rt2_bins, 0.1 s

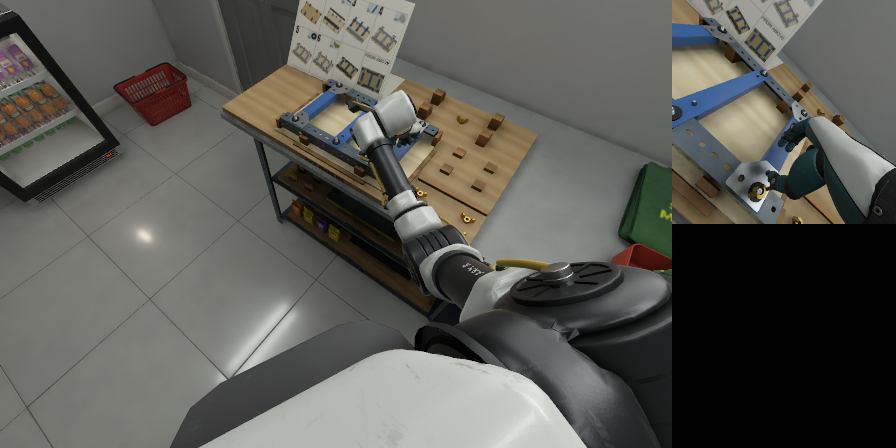R 551 -448 107, 0 0 -100, 61 -80 0, 40, tips 18 21 124, 24 76 125, 6 77 126, -10 40 66, -21 39 60. Base. Head -26 57. Camera 56 -35 709, 48 -23 -84, -44 -90 0

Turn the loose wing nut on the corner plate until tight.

0 125 131 128 128 127 133 149 128 128 128 128 128 128 128 128 128 128 128 128 128 128 128 128 128 128 128 128
